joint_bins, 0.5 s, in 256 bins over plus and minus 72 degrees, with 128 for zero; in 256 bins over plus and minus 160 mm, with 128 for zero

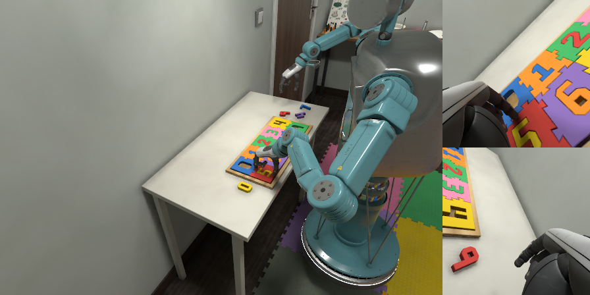R joints 67 98 -79 124 80 -32 1, 407 -383 108, 0 0 -100, 88 47 0, 42, tips 15 8 124, 15 86 125, 6 44 74. L joints 45 56 -67 133 18 -69 62, 420 180 33, 3 -1 -100, -97 25 -3, 43, tips 15 -6 124, 15 -85 126, 6 -44 74. Torso joints 236. Base. Camera 285 982 766, 29 -74 -61, -95 -31 -7

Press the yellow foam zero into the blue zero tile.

128 128 128 128 128 128 128 111 128 128 128 128 128 128 128 128 128 128 133 125 134 125 128 132 110 128 128 128 128 128 128 128 128 128 128 128 128 128
